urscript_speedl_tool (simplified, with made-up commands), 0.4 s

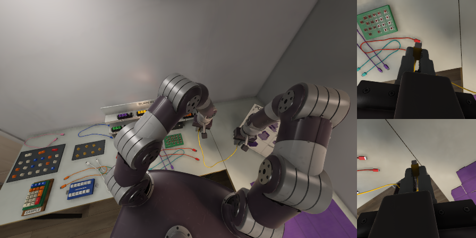R 332 676 326, 1 100 6, 97 0 -23, 11. L 121 665 407, -3 99 16, 97 7 -22, 13. Base. Camera 901, 0 81 59, 100 0 0

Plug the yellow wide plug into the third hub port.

right: speedl(in_tool([-0.001, -0.002, 0.000, 0.00, 0.00, 0.00]), a=5)
right: rq_move(255)
left: speedl(in_tool([-0.001, -0.002, -0.001, 0.00, 0.00, 0.00]), a=5)
left: rq_move(255)
set_base([0.000, 0.000, 0.000])
